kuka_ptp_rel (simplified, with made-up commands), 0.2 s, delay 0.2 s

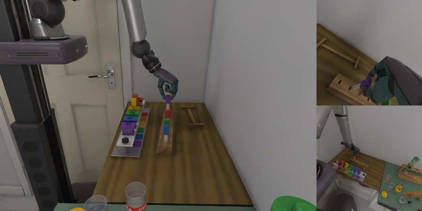R joints 5 53 0 116 3 -27 0, 520 -32 160, 1 0 -100, 99 -13 1, 8, tips 15 30 124, 16 62 125, 7 44 67, -10 41 59, -21 40 53. Torso joints 947. Camera 438 -843 493, 4 91 -42, 100 -4 1

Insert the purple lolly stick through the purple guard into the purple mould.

PTP_REL {A1 9.65, A2 -4.41, A3 1.68, A4 6.19, A5 -9.49, A6 -1.54, A7 0.54}
GRIP(0.0)
SET_ring({ring_x 0.1, ring_y 0.5, ring_z -1.0})
